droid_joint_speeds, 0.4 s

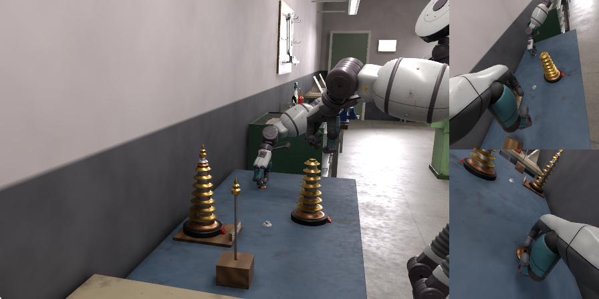R joints 100 41 -108 71 132 -40 -72, 794 -208 14, 1 3 -100, 26 97 4, 8, tips 24 38 133, 26 79 135, 9 54 93. L joints 137 100 -108 116 113 -67 -40, 506 485 343, 2 -2 -100, -59 80 -3, 14, tips 24 -34 133, 26 -82 135, 9 -54 93. Torso joints 485. Base. Camera 464 1707 603, 26 -94 -21, -96 -26 1

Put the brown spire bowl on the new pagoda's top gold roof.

[-0.03, -0.02, 0.01, -0.04, 0.02, 0.01, -0.04, 0.93, 0.000, 0.000, 0.000, 0.000, 0.000, 0.000, 0.000, 0.000, 0.000, 0.00, 0.00, 0.01, 0.00, 0.00, -0.01, 0.00, 0.88, 0.000, 0.000, 0.000, 0.000, 0.000, 0.000, 0.000, 0.000, 0.000, -0.002, 0.000, 0.000, 0.000]
